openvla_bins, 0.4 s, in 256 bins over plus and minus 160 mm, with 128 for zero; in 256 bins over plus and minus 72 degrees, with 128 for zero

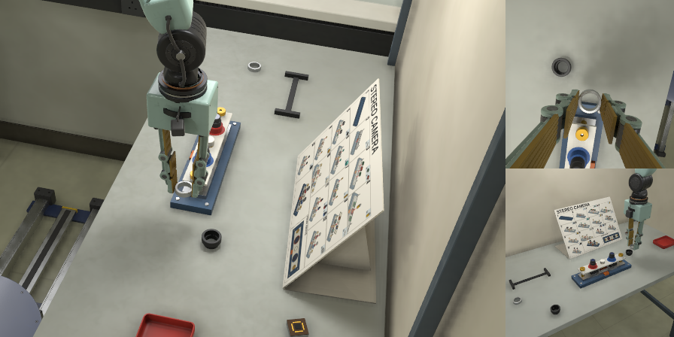R -144 28 1336, -6 75 66, -98 -17 10, 39. Base. Camera 1851, 8 -74 -67

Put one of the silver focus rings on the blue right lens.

144 73 158 128 128 128 42 128 128 128
